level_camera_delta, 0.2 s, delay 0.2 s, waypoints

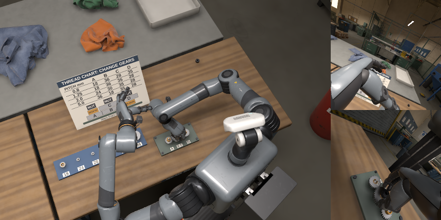R 65 1648 701, 0 100 -1, 82 -1 -57, 35, tips 17 21 124, 26 72 125, 6 72 125, -13 40 67. L -104 1217 662, 53 46 71, 79 4 -61, 96, tips 17 13 122, 29 -106 123, 6 -107 125, -18 -107 121. Base. Camera 2581, 0 89 45, 100 0 0

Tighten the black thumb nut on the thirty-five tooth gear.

R500500500501447500501t499500500i500501500m500501500r500500500 L500499499500500500500 B500500500
